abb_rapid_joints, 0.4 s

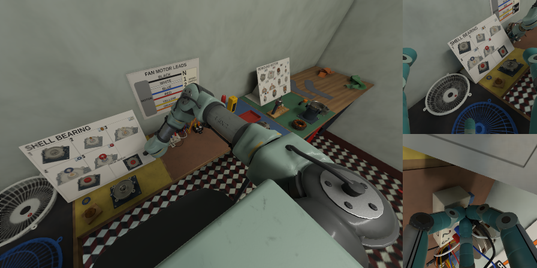R joints 88 5 -141 81 -161 71 -64, 653 -127 57, 70 -25 -66, 61 -26 75, 7, tips 0 -15 146, 10 -3 145, -9 -1 145. L joints -31 45 79 110 -89 101 -152, 283 511 375, 80 -54 -25, -50 -84 21, 142, tips 0 82 147, 71 -41 147, -71 -41 147. Torso joints 443. Base. Head -33 48. Camera 90 -40 676, 57 -37 -74, -54 -84 0
T_ROB_R: MoveAbsJ [87.8,5.2,-141.3,81.1,-161.3,71.1,-63.5], vmax, fine, tool0;
T_ROB_R: g_MoveTo 7.2;
T_ROB_R: Set_thumb [0.0,-15.3,146.5];
T_ROB_R: Set_index [9.7,-2.9,145.0];
T_ROB_R: Set_middle [-9.2,-1.4,144.5];
T_ROB_L: MoveAbsJ [-31.4,45.4,78.8,110.2,-89.4,100.5,-152.2], vmax, fine, tool0;
T_ROB_L: g_MoveTo 142.1;
T_ROB_L: Set_thumb [0.0,82.0,146.6];
T_ROB_L: Set_index [71.1,-41.1,146.5];
T_ROB_L: Set_middle [-71.1,-41.1,146.5];
Set_torso [443.0];
Set_base [0.0,0.0,0.0];
Set_head [-32.8,47.5];

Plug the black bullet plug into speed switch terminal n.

T_ROB_R: MoveAbsJ [87.7,5.2,-141.3,81.0,-161.1,71.0,-63.6], vmax, fine, tool0;
T_ROB_R: g_MoveTo 5.6;
T_ROB_R: Set_thumb [0.0,-15.5,146.6];
T_ROB_R: Set_index [8.7,-3.0,145.0];
T_ROB_R: Set_middle [-8.2,-1.4,144.5];
T_ROB_L: MoveAbsJ [-31.4,45.4,78.9,110.2,-89.4,100.5,-152.2], vmax, fine, tool0;
Set_base [0.0,0.1,0.0];
Set_head [-32.7,47.5];
